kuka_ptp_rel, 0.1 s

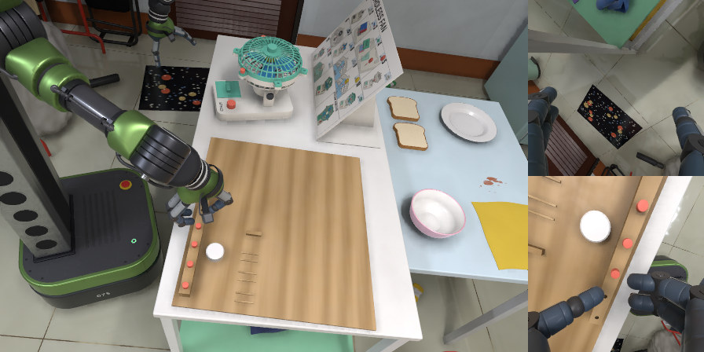R joints 51 -9 93 33 -64 118, 338 -460 870, -5 1 -100, -100 -4 5, 23, tips 0 -21 130, 12 19 131, -12 19 131. L joints 14 1 62 0 -80 1, 420 307 750, 37 11 -92, -89 -25 -39, 126, tips 0 75 145, 12 -74 147, -12 -74 147. Torso joints 806. Base. Camera 258 -885 1578, 28 55 -79, 94 -32 11

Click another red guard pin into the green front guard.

R: PTP_REL {A1 -0.21, A2 0.00, A3 -0.13, A4 -0.15, A5 0.31, A6 0.13}
R: GRIP(23.1)
